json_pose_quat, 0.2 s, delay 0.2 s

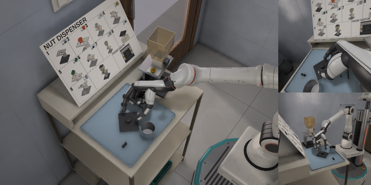R 583 342 63, -2 74 -67, 100 3 -1, 32, tips 22 29 176, 22 103 178, 9 62 105, -14 57 94, -30 56 85. Camera 114 838 1138, 38 -45 -81, -76 -65 0
{"arm": {"position": [0.583, 0.342, 0.063], "rotation": [0.293, -0.639, -0.654, -0.280], "gripper": 0.032, "thumb": [0.022, 0.029, 0.176], "index": [0.022, 0.103, 0.178], "middle": [0.009, 0.062, 0.105], "ring": [-0.014, 0.057, 0.094], "little": [-0.030, 0.056, 0.085]}}

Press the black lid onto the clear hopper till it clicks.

{"arm": {"position": [0.584, 0.348, 0.047], "rotation": [0.290, -0.636, -0.658, -0.278], "gripper": 0.025, "thumb": [0.022, 0.034, 0.176], "index": [0.022, 0.099, 0.178], "middle": [0.009, 0.061, 0.105]}}
